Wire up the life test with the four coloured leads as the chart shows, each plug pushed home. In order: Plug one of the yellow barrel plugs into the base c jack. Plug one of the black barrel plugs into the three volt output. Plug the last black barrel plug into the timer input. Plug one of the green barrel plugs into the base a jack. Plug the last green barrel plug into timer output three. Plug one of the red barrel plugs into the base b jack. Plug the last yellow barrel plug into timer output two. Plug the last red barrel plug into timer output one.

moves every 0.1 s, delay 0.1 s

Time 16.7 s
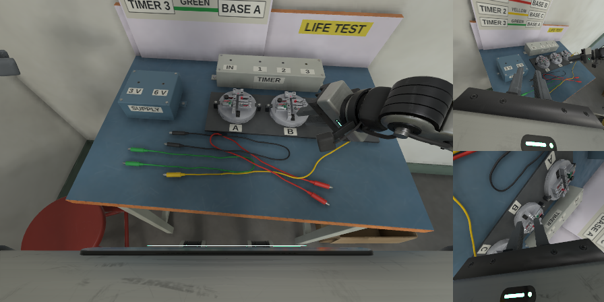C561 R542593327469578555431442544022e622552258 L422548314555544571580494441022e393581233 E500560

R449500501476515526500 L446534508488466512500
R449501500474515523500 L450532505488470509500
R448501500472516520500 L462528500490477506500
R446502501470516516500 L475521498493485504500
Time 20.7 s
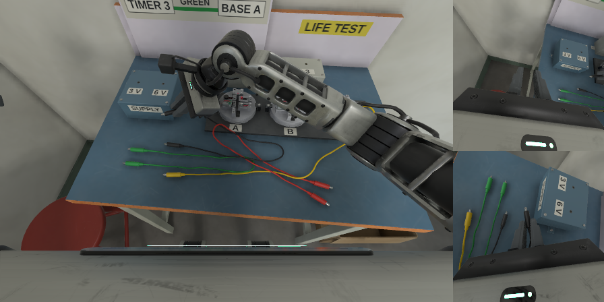C561 R467594335436576513468458585010e565572296 L395567315500567574600504496022e393580222 E500560

R486482521533475496500
R485484521533476494500
R485486519533477492500
R484488517533477491500
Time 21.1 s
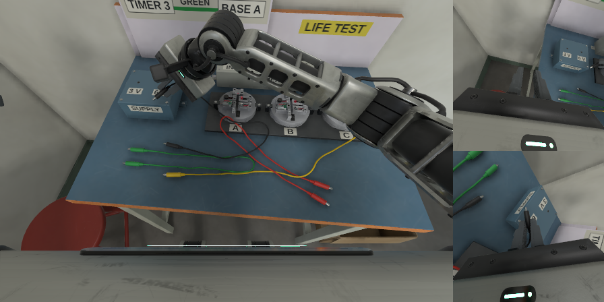C561 R461587344435572526438431537010e562564302 L395567316500567574600504496022e393580222 E500560

R483490516533478489500
R483491516533479487500
R482492514533479485500
R481493514532480484500
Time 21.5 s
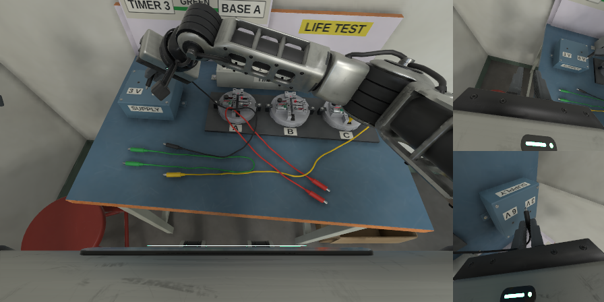C561 R454582351437567540423440478010e557555306 L395567316500567574600504496022e393580222 E500560

R480494514531481482500e478483505
R480496514530482481500
R480500514526485483500
R482503513520489486500
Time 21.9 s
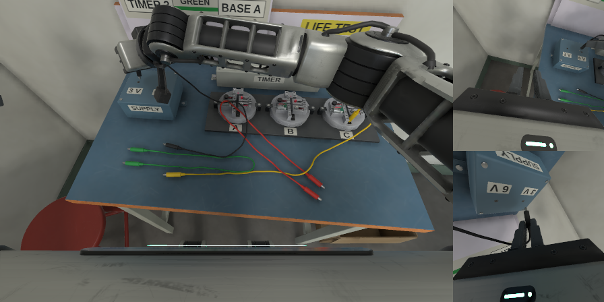C561 R444580357441562552425483436010e548547309 L395567315500567574600504496022e393579222 E500560

R486507511511494492500
R490509509504498498500
R494507506
R497504503
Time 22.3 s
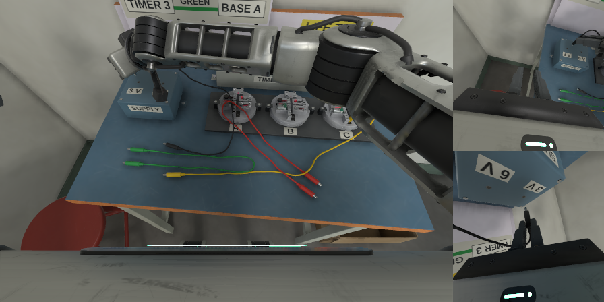C561 R439583362443560557429500429010e539544308 L395567315500567574600505496022e393579222 E500560

R499502501
hold
hold
hold
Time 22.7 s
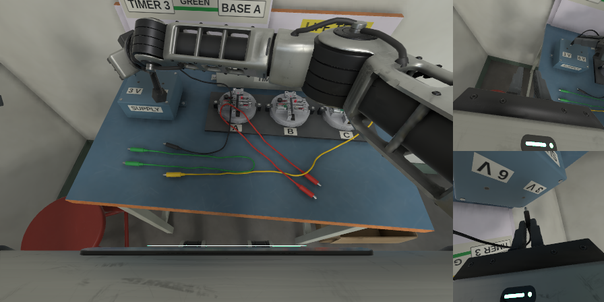C561 R438584362443560557429500429010e537545308 L395567316500567574600504496022e393579222 E500560

hold
hold
hold
hold
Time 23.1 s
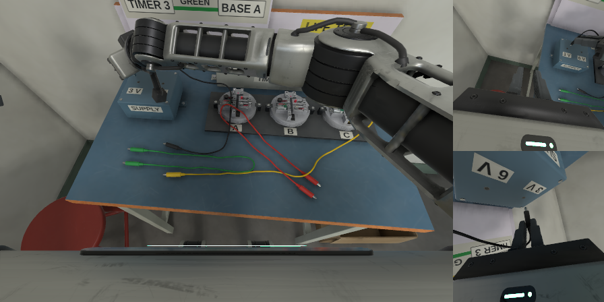C561 R438584362443560557429500429010e537545308 L395567316500567574600504496022e393579222 E500560

R500506500
R500511499501500500500
R500511499
R500508500
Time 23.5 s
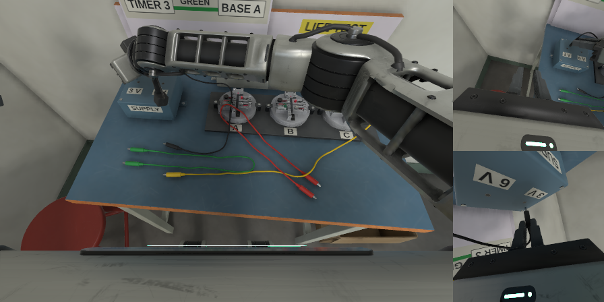C561 R438587362443559557429500429010e537546307 L395567315500567574600504496022e393579222 E500560

R500508500
R500508500
R501509500499500499500
R501511501
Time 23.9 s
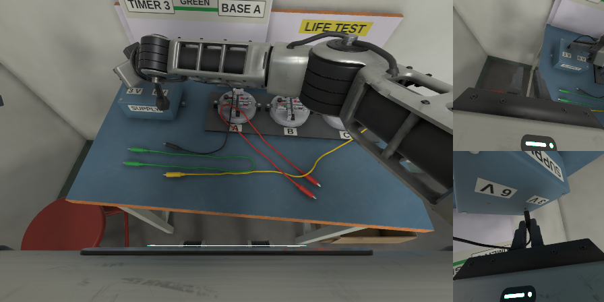C560 R438590362443559557429500429010e537548307 L395567316500567574600505496022e393579222 E500560

R501513501498500498500
R502515501
R502515500498501498500
hold
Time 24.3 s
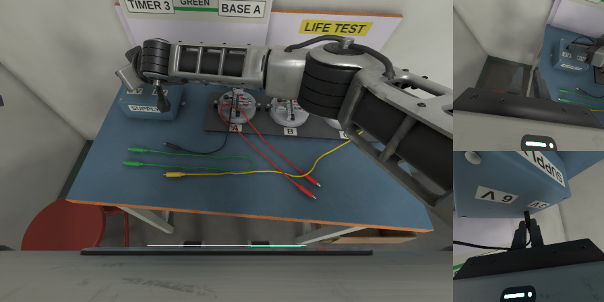C560 R438592363443559557430500429010e536549307 L395567316500567574600505496022e393580222 E500560

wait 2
R501506500498500499500
R501503500499500499500
R500500500500500499500
R500499500500500500500
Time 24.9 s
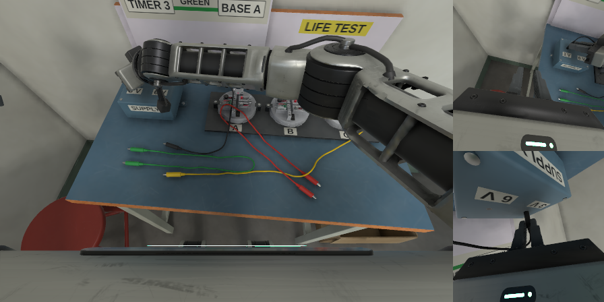C561 R438592362442559557430500429010e537549306 L395567316500567574600504496022e393579222 E500560

R500498500
hold
R500498500501500500500
hold
hold
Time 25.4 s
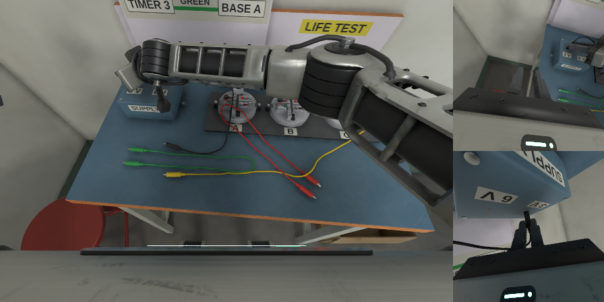C561 R438592362443559557430500429010e537549306 L395567315500567574600504496022e393579222 E500560

R500500500500500500500
hold
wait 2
R500500500500500500512
hold
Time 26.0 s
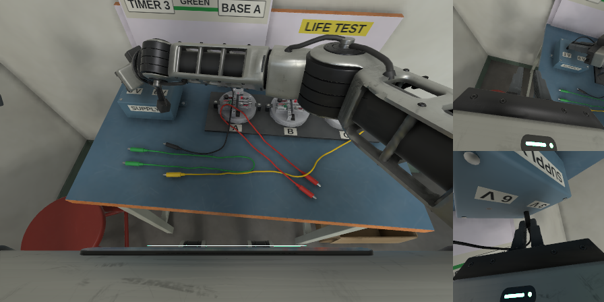C561 R438592362443559557430500429010e537549306 L395567316500567574600504496022e393579222 E500560

hold
R503496497
R507490492500500501500
R512483488495501506500
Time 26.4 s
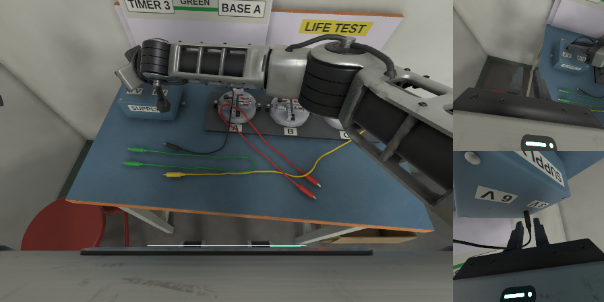C561 R438591362443559557430500429022e537549307 L395567315500567574600504496022e393579222 E500560

R516478483487503511500
R518482480478505516500
R517489479471506520500
R516495479467506520500
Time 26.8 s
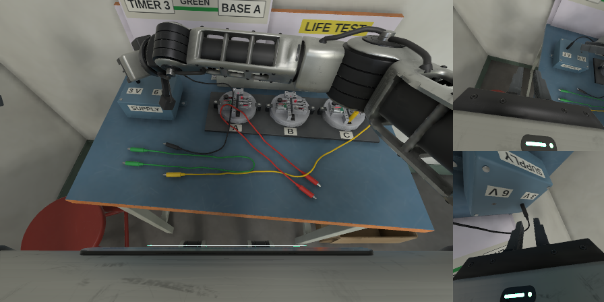C561 R445583355436559549428476434022e550549309 L395567316500567574600504496022e393579222 E500560

R515498480465507517500
R514499481463508514500
R514501482463509512500
R514503482463510509500
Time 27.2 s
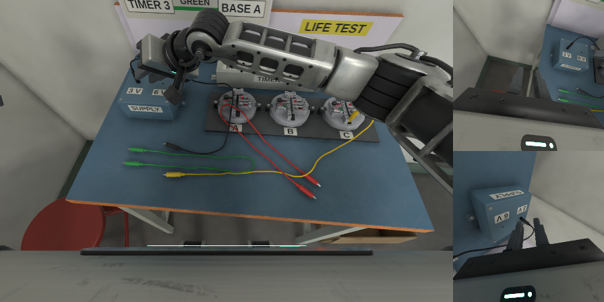C561 R452581346424560525435431468022e561554307 L395567316500567574600504496022e393579222 E500560

R513503483462511506500
R513503483463513503500
R514504483464514501500
R515505483465516500500
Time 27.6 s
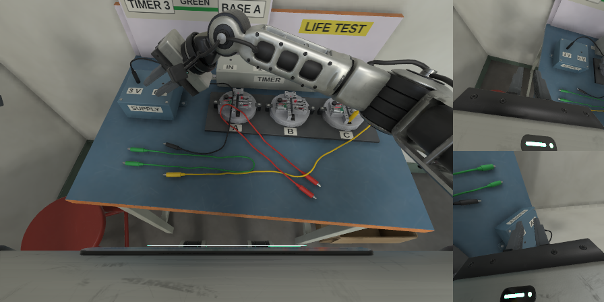C561 R458582338420560505442422524022e566558304 L395567315500567574600504496022e393579222 E500560

R515506482466519499500
R516507482468522499500e518510490
R516508481470525498500e520511488
R517509481474526499500 L500500500
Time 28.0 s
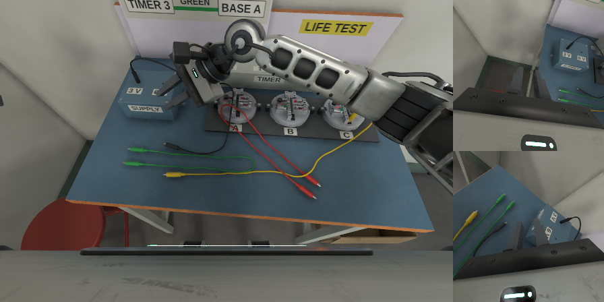C561 R465585330420560496457448574022e573562301 L395567316500567574600504496022e393579222 E500560

R517509481478527500500
R517511481481527500500
R517512481483527501500
R518515479485528502500
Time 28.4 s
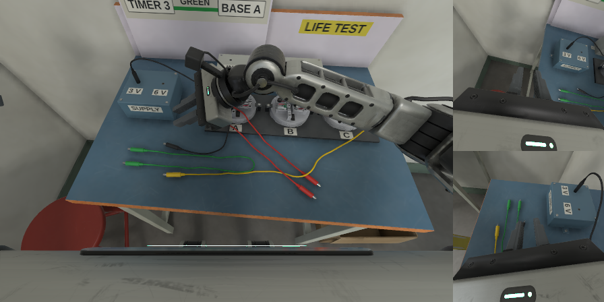C561 R473589322421561508493479598022e583567294 L395567316500567574600504496022e393579222 E500560

R517517478487527502500
R510519486491520502500
R500520496495512501500
R496515500498506500500
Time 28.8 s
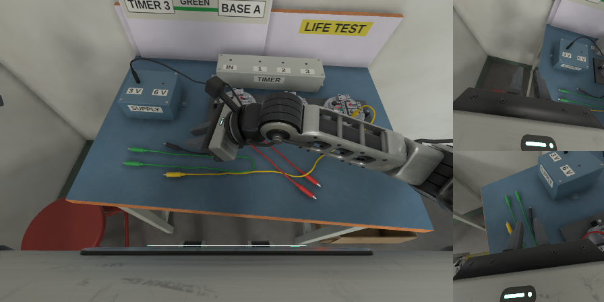C560 R479596313425562525530498595022e589577282 L395567316500567574600504496022e393580222 E500560

R497509501
hold
hold
hold
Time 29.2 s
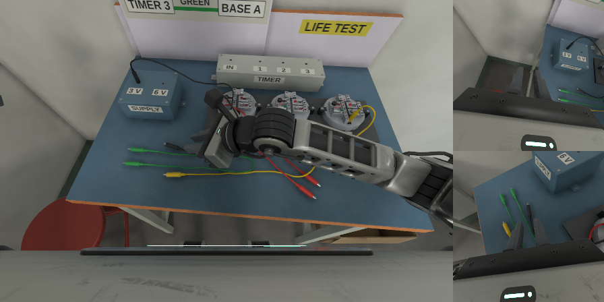C561 R478601313427562528536500593022e587580279 L395567316500567574600504496022e393579222 E500560

R495502502500500500495
R489504505
R482508508500499501500
R476510510
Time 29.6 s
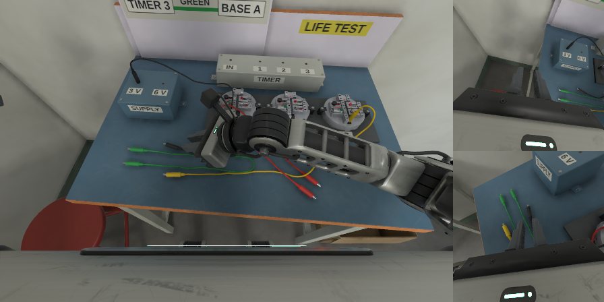C561 R476602314427562528535500594017e584581280 L395567316500567574600504496022e393579222 E500560

R475513511
R477516509500499500500
R485517506
R493515503
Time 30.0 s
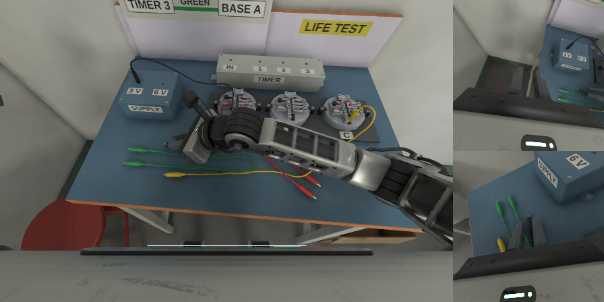C561 R465608319426562527534500594017e574583283 L395567316500567574600504496022e393579222 E500560

R498511501
R500506500
hold
hold
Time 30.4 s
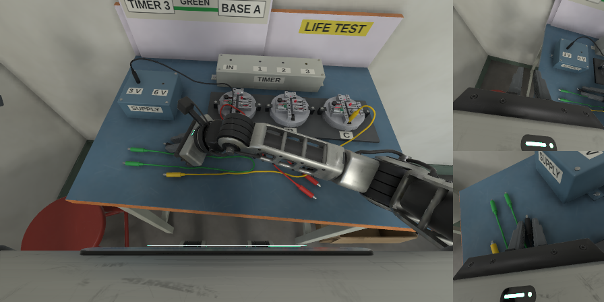C561 R463612320426561527534500594017e572584282 L395567316500567574600504496022e393579222 E500560

R500501500499500500483
hold
hold
hold
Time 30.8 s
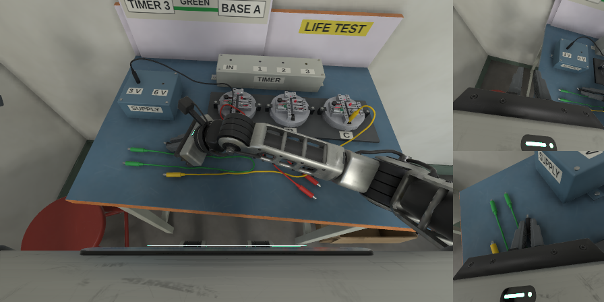C561 R463612320426561526534501594010e572584282 L395567316500567574600504496022e393579222 E500560

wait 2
R500493499
R501484501502500499500
R506472510510497495500
R513465519518493490500
